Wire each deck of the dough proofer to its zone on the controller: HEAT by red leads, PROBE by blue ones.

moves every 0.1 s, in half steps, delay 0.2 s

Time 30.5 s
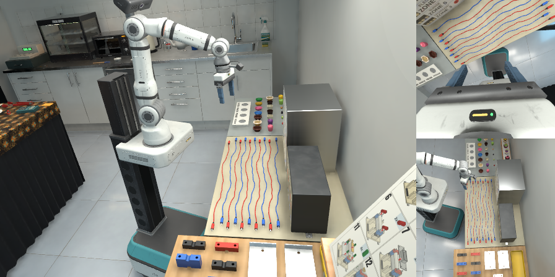C529 R506632574507600496447500415082e415546594

R521492389487522485460
R521492389485524483468
R521492389485524485500
R521490389485524485500
R523490389484524487500
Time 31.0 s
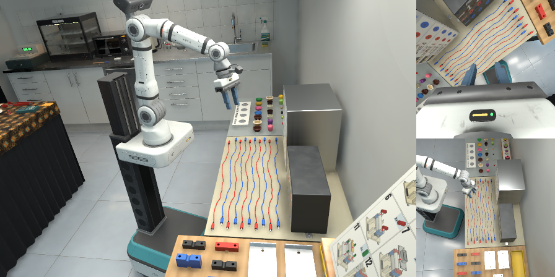C529 R511629545518597483431500428037e418546591

R521492389483524487500
R521492387483524487500
R521490387483524487500
R521490389480524489500
R521492389480524491500
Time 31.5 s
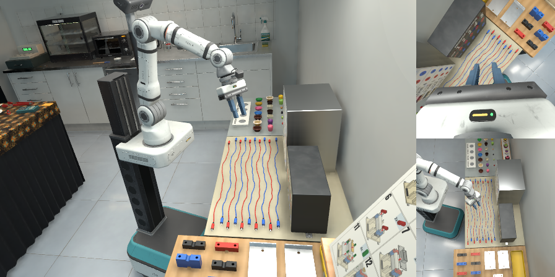C529 R517627515523591466417500445028e427548584

R523492389480524491500
R523492387480524491500
R520492391480522491500
R518492403482520493500
R515492421484518495500
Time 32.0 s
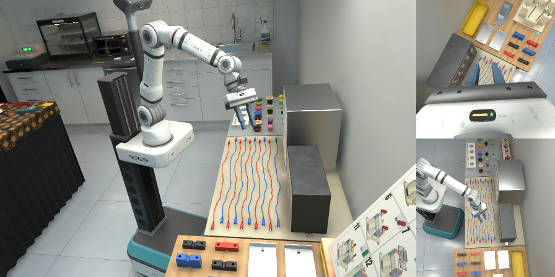C529 R522625486521582447407500464028e438552574

R512494444488512498500
R507496464492508498500
R503498484
R500498496
hold
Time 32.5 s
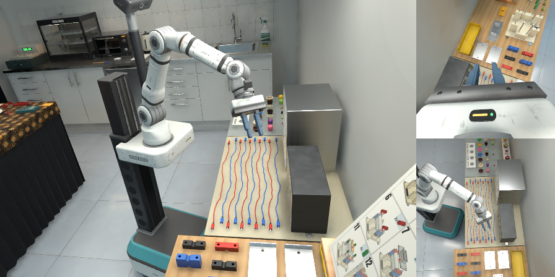C529 R525624469516575436403500475028e446557565

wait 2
R500504500
R500510500e500512500
R500520500e500522500
R500526500e500530500
R500532500e500534500
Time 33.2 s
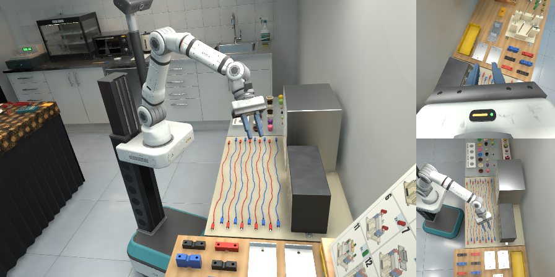C529 R525625469516575436403500475028e446558565

R500540500e500540500
R500548500e500542500
R500554500e502544498
R500550500e502544500
R500544500e500544500
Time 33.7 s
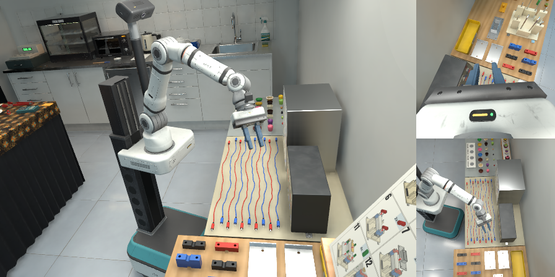C529 R525636469516575436403500475028e446567565

R500540500e500542502
R500540500e500542502
R500542500e500542500
R500544500e500542500
R498540502e500542500
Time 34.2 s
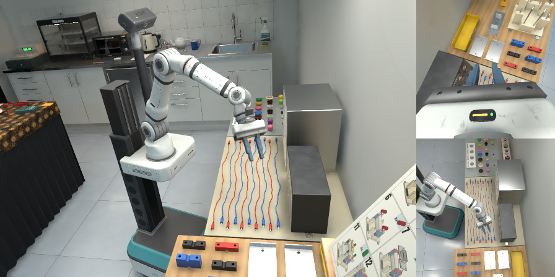C529 R525648469516575436403500475028e446579565

R498542500e500542502
R500540500e500542500
R500540500e500542500
R500542500e500542500
R500542500e500542500
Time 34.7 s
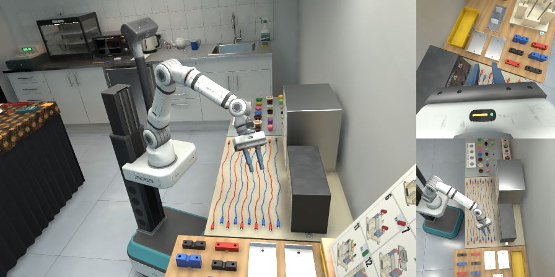C529 R525659469516575436403500475028e446590565

R500540500e500542500
R500538500e500542502
R500542500e500542500
R500542500e500542500
R500544500e500542500
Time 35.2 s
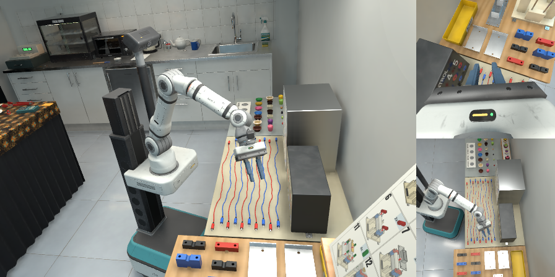C529 R525670469516575436403500475028e446601565

R500540502e500542502
R500540500e500542500
R500540500e500542500
R498542500e500542500
R500542500e500542500
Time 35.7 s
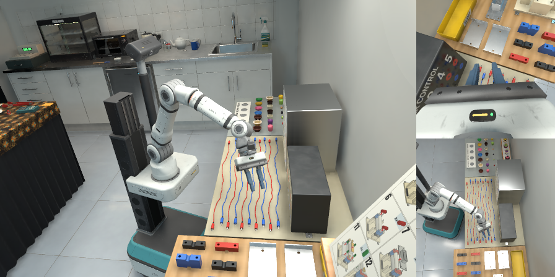C529 R525682469516575436403500475028e446613565

R500540500e500542500
R500540500e500542500
R500542500e500542500
R500542500e500542500
R500542500e500542500
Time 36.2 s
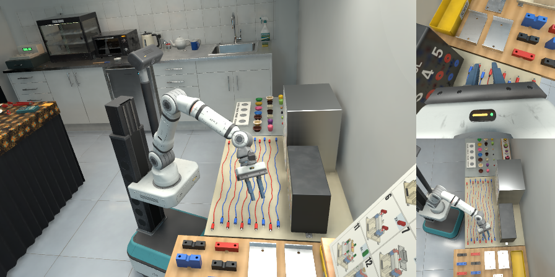C529 R525693469516575436403500475028e446624565

R498540500e500542502
R500534500e498542502
R500526500e498538502
R500518502e498524502
Re500512502
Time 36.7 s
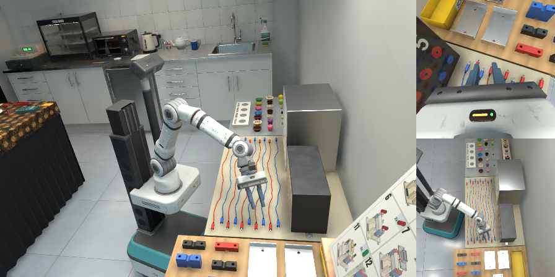C529 R525703469516575436403500475028e446635565

R500504500
R500502500
hold
hold
R508512500
R518524503
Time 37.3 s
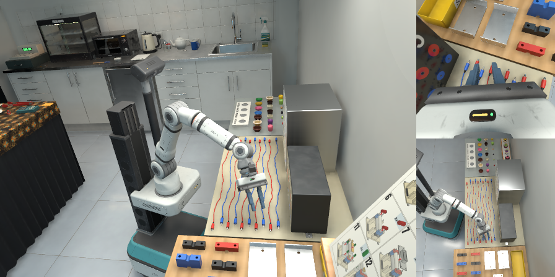C529 R525705469516575436403500475028e446638565

R538540504
R554548502498500500500
R560548498
R556538498
R538522498
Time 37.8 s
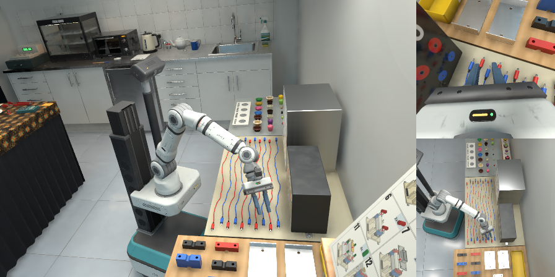C529 R532712470516575436403500475028e452642562

R520512499
hold
R502500500
R500500500
hold
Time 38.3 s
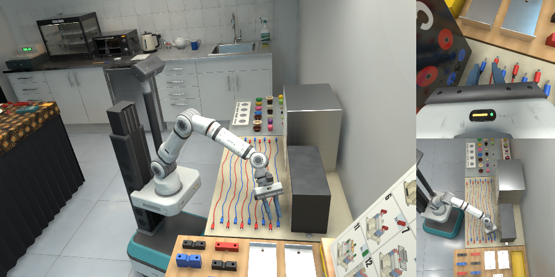C529 R541718470516575436403500475028e459647559

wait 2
R504504496
R510510492
R514516491
R512520490
R508520494
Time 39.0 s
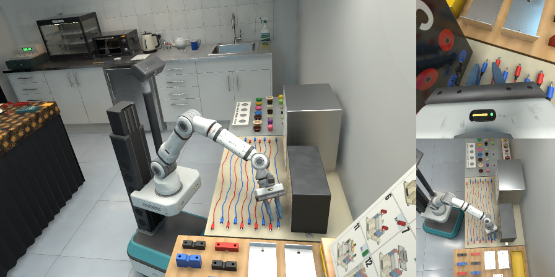C529 R542720468516575436403500475028e460648559

R504522498
R500518500
R500512500
hold
hold
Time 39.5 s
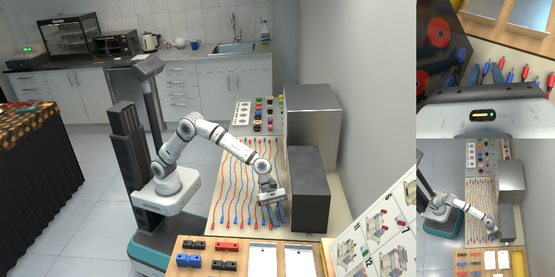C529 R544724468517575436403500475028e463651557

R500506500500500502472
hold
hold
hold
hold
hold
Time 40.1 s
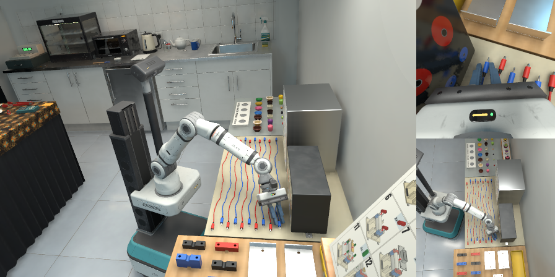C529 R545724468517574435403500475012e463651557

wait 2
R494498498
R494490498502500502500
R496470502502496500500
R494452508500490500500
R487440516500480500500
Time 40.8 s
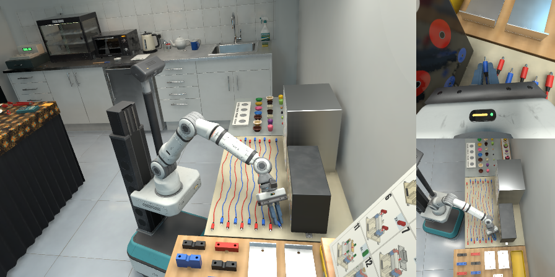C529 R544723467516575436403499475010e463651557

R483436521500472500500
R479432525500466498500
R481434527500462500500
R485442529500462500500
R491452532502462500500
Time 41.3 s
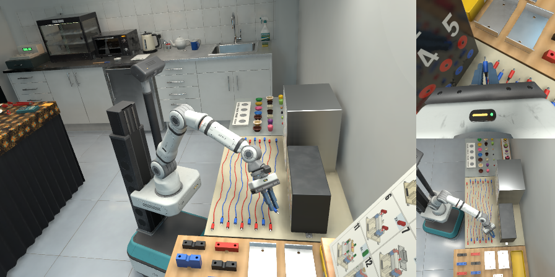C529 R540707472531575441412500453010e452642562

R499466534502462500500
R507482536500460500500
R510500538500460500500
R511514536500460500500
R511528536500462500500
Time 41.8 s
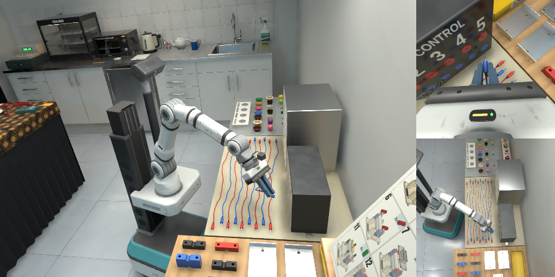C529 R539697481549575455433500426010e442636567

R511536534500462500500
R509542534500460500500
R509544534500460500500
R513540531500464500500
R515538527500470500500
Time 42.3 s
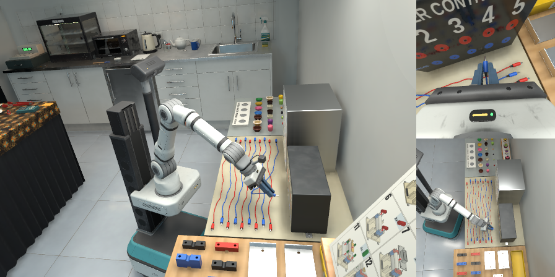C529 R542706491561575475463499407010e440636567

R517528517500478500500
R518516509500486500500
R516508503
R512504500500498500500
R506500500
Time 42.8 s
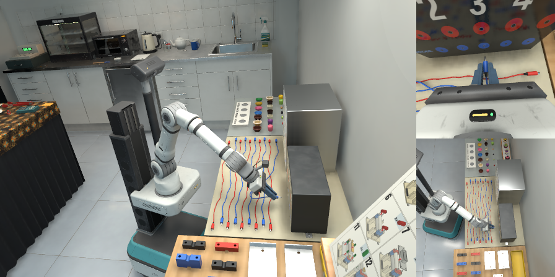C529 R546714495565575488483499401010e444638563

hold
hold
R504500498
R510500498
R518498497502500502500
R522496497
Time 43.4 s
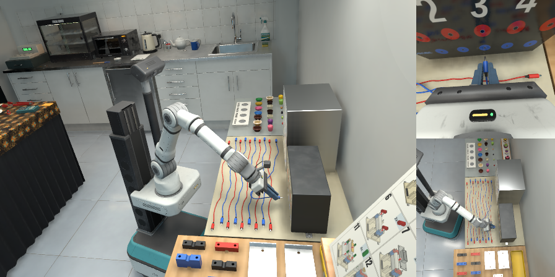C529 R547714495565575489484499401010e445639562

R520498495
R516500497
R516498497
R514498499
R510500498
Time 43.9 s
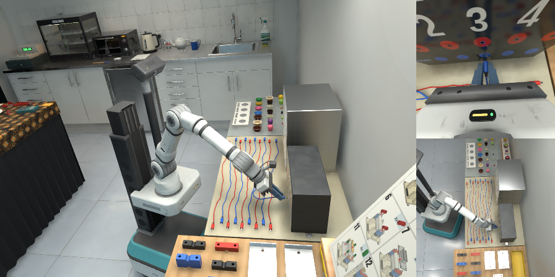C529 R552714494564576489484500401010e449641560

R510500498
hold
hold
hold
R506500500
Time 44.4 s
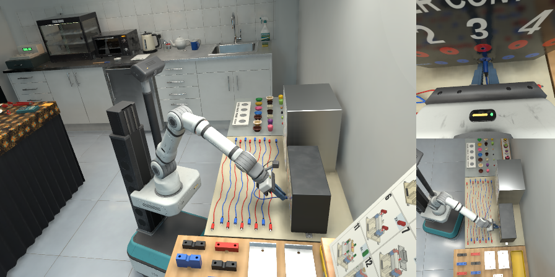C529 R554714494564576489484500401010e450642559

R512500498
R518502499
R522502497
R524504497
R524504497
hold
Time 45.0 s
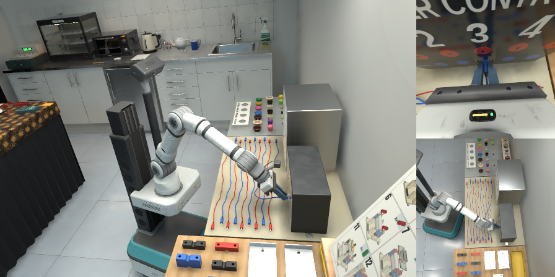C529 R556714494563577490484500401010e451643559

R520502497
hold
hold
R508500500498500496500
R500500502
R498500502
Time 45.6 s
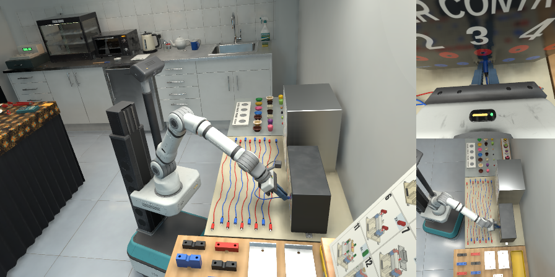C529 R556714494563577490484500401010e452644558

hold
R498498502
hold
R498498502500498500510
hold
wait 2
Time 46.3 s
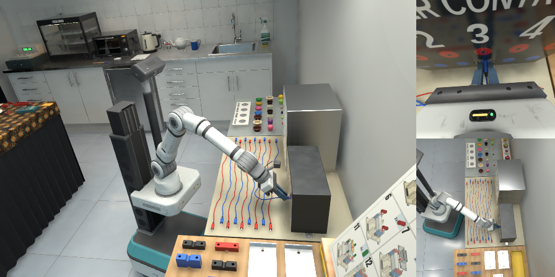C529 R556714494564576489484500401010e451643559

hold
hold
R492494500
R484486503500500500503
R475474513500498500500
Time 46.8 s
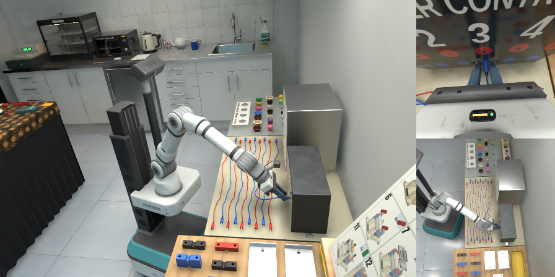C529 R556714494564576489484500401020e451643559

R473470529500496500508
R478474553500490500500
R489482580500484500500
R502494600500478500500
R507502612500474500500
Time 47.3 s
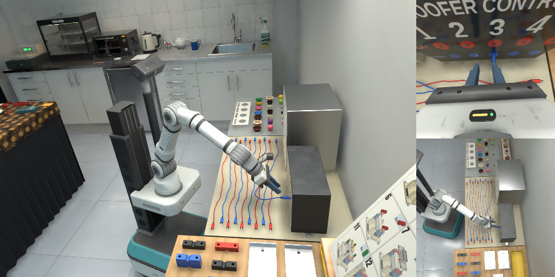C529 R550708502565576493489499401028e445638564

R511508619502474500500
R509510618502474498503
R509510618500472498500
R509510618500472500500
R511510619502474500500
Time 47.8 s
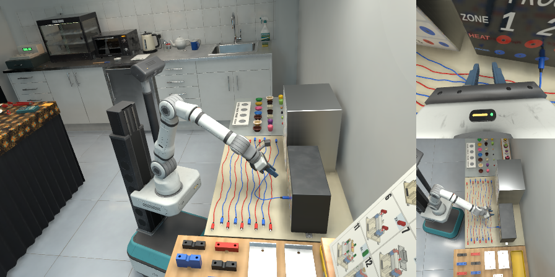C529 R552709532566575508512500401031e440634574

R509510618502474498500
R509510616500474498500
R509510616500474500500
R511508619502474500500
R509510618502472500500
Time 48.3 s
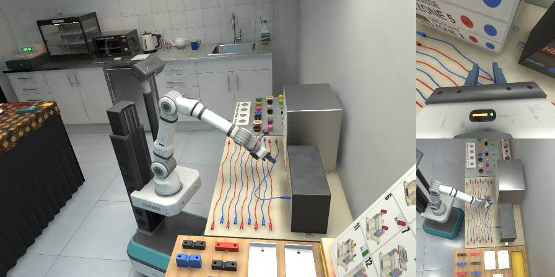C529 R555712564563575523535499406031e439632582

R509510616502472498500
R511510617502474498500
R515508615502474500500
R523508613500474500500
R532510609502474498500
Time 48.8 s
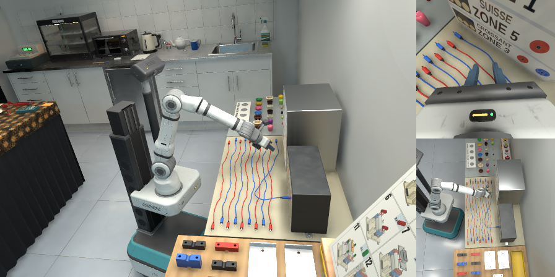C529 R558714595555574538557500418031e442633588

R538510604502476498500
R536512588502478500500
R529512569502482500500
R518508543
R509506520500496498500
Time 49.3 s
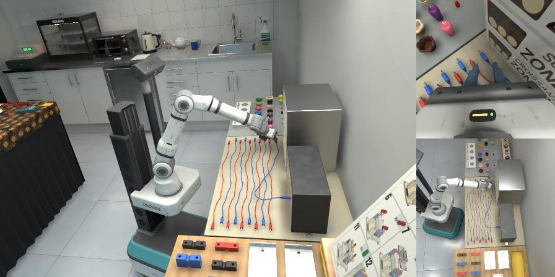C529 R567717622546574550573500432031e453637593

R504502506
hold
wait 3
R502502502
R508506504
R516510509500502500500
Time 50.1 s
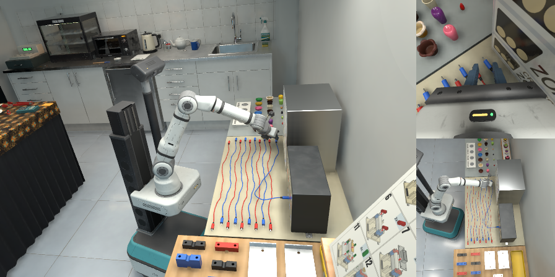C529 R569719626545573551575499434031e457639595

R518514511500504500500
R516514509500504500500
R510516504
R504518502
R500518502
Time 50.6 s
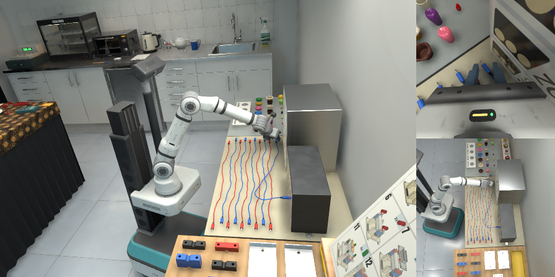C529 R572721628546573550574500433031e460641596

R500512500
R500508500
hold
R500508500
hold
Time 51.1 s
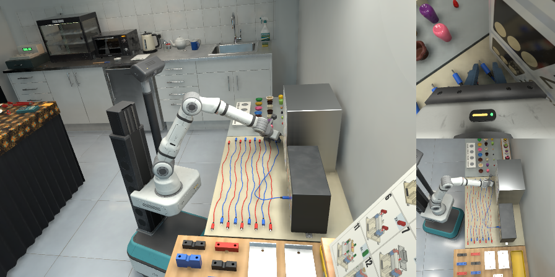C529 R573724629546573550574499433031e462641596

hold
R500508500500500502468
hold
hold
hold
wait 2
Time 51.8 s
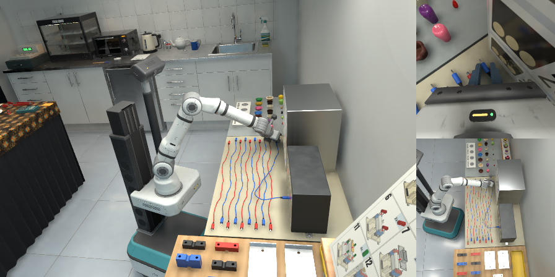C529 R573724628547573550574499433015e462641596

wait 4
R498502502
R498492500
R492478494500504502500
R485466481500512500500
R471468463500520500500
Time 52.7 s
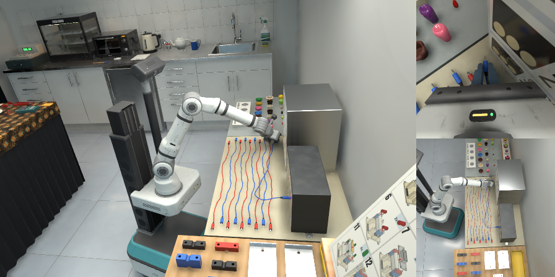C529 R573724628546573550574500433010e462641596

R462476446500528500500
R459484432498534500500
R461492424498536500500
R471496419500536500500
R479498415500538500500
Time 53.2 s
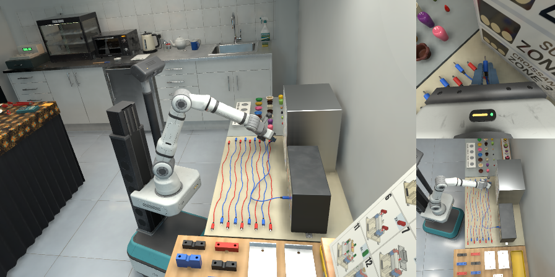C529 R565717617555573540559500419010e449635594

R485498415498538502500
R489498414498538502500
R489496414500538500500
R490496412500538500500
R487496413498538500500
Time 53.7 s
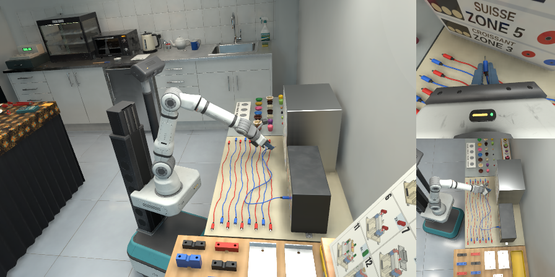C529 R560716595565573519528500404010e439631592

R489500416498538500500
R493498422500534500500
R499498430500530500500
R506500448500522500500
R511500468498514500500
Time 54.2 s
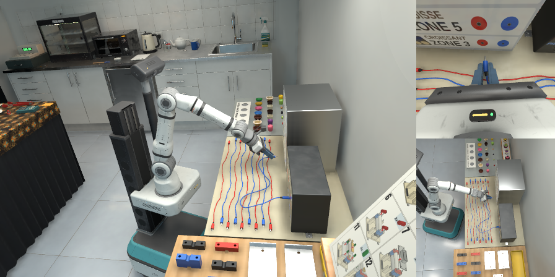C529 R557715573568573497495500400010e435631590

R513502483
R510502492500502500500
hold
hold
hold
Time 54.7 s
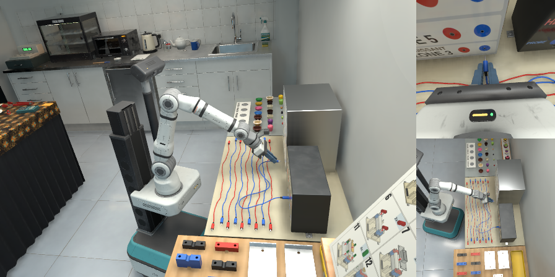C529 R559716565567573489484500401010e438631588

R506498500
R514496499500498500500
R520496497
R520498495500498500500
R518498497
R516498497
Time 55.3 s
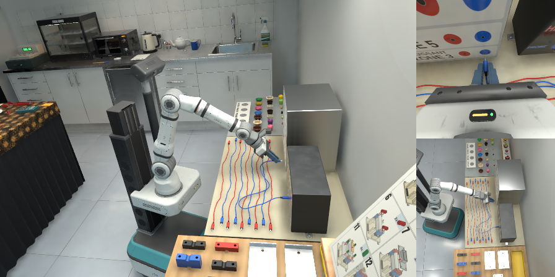C529 R562715564567573489485500401010e440632588

R512500498
R510500498
hold
R506500500
hold
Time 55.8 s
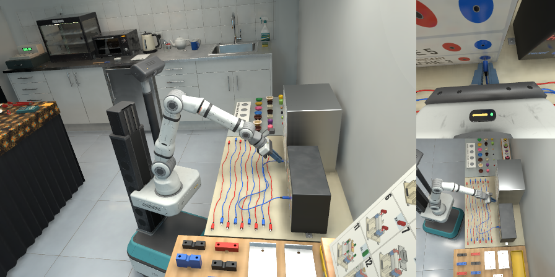C529 R565715563567573490485500401010e443633587

hold
R508500500
R512500498
R518500499
R522502497
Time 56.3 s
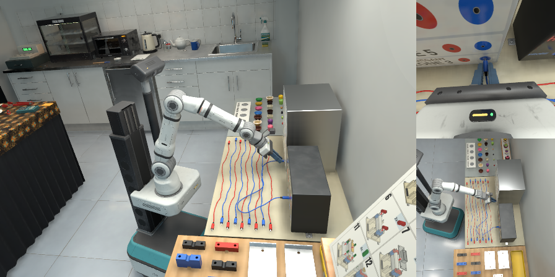C529 R566715563567573490485500401010e444633587

R524502497
R524502497
hold
hold
R508500500
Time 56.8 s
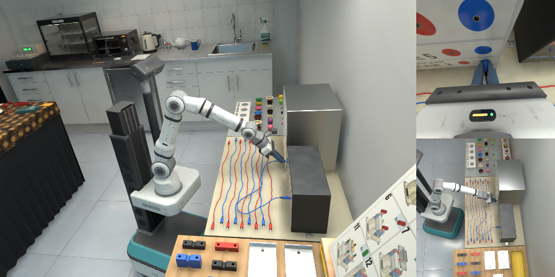C529 R567715563566574490485500401010e446634587

R500500502
R498498502
R496498502
hold
hold
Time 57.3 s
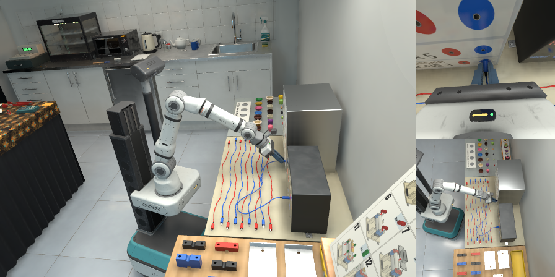C529 R567715563567573489485500401010e445634587

R498498502500500502510
hold
hold
hold
hold
hold
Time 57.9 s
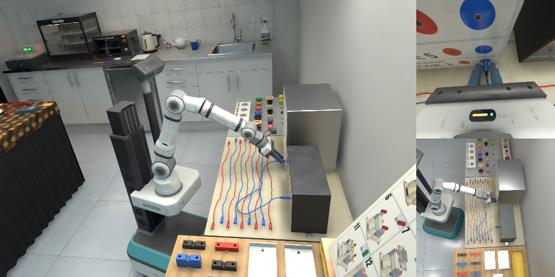C529 R567715563567574489485499401020e445634587

R492494500
R486488501
R476476499500502500500
R468472493500506500500
R463472474500512500500
R464478456500520502500
